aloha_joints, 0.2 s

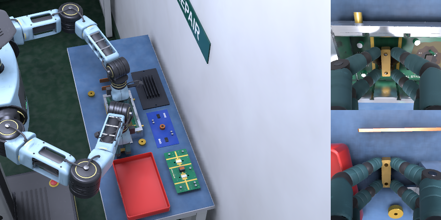R joints 84 49 -94 113 83 -83 -26, 428 -164 816, 0 0 -100, 0 100 0, 8, tips 19 -12 130, 19 13 130, -19 13 130, -19 -12 131. L joints 87 20 -95 91 -93 84 -19, 466 30 827, 0 0 -100, 1 -100 0, 12, tips 19 14 132, 19 -15 131, -19 -15 131, -19 15 131. Torso joints 610. Base. Camera 254 -1244 2349, 19 61 -77, 96 -26 3
[1.516, 0.357, -1.656, 1.585, -1.625, 1.469, -0.323, 0.11, 0.019, 0.014, 0.132, 0.019, -0.015, 0.131, -0.019, -0.015, 0.131, -0.019, 0.015, 0.131, 1.468, 0.854, -1.647, 1.969, 1.448, -1.454, -0.450, 0.07, 0.019, -0.012, 0.130, 0.019, 0.013, 0.130, -0.019, 0.013, 0.130, -0.019, -0.012, 0.131, 0.610, 0.000, 0.000, 0.000]

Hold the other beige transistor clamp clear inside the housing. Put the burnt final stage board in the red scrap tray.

[1.513, 0.355, -1.659, 1.585, -1.633, 1.463, -0.320, 0.00, 0.019, 0.010, 0.132, 0.019, -0.010, 0.131, -0.019, -0.010, 0.131, -0.019, 0.011, 0.131, 1.464, 0.852, -1.649, 1.967, 1.444, -1.450, -0.450, 0.11, 0.019, -0.015, 0.130, 0.019, 0.016, 0.130, -0.019, 0.016, 0.130, -0.019, -0.015, 0.131, 0.610, 0.000, 0.000, 0.000]
